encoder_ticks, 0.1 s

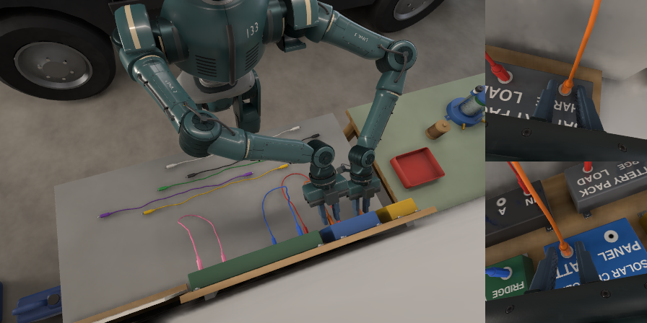R joints 92 -14 -108 62 -127 63 -84, 590 163 1017, 70 11 -70, -1 99 14, 25. L joints 79 56 -114 90 -154 31 -99, 592 335 877, 71 -1 -71, 1 100 -1, 25. Torso joints 459. Base. Camera 639 -160 1760, -36 17 -92, 31 95 5
3090,1885,825,2750,602,2759,1088,25,2949,2682,746,3071,301,2395,918,25,459,0,0,2048

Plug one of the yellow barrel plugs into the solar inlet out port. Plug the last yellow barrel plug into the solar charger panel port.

3114,1903,833,2806,605,2795,1118,25,2964,2716,751,3132,291,2432,920,25,459,0,0,2048
